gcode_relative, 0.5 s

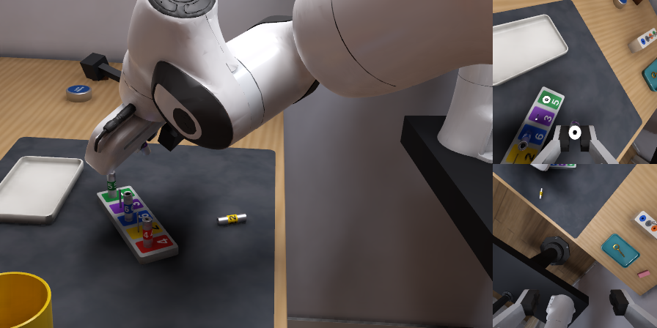R 490 -250 306, 5 20 -98, 52 -84 -15, 80. L 693 -27 107, 20 -54 -81, -62 -72 33, 11. Camera 627 771 485, -8 -88 -46, -100 8 4

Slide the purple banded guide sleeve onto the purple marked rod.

T2 G91 G1 X25.0 Y32.4 Z-18.5 A7.6 B-18.0 C-12.7 S0.0
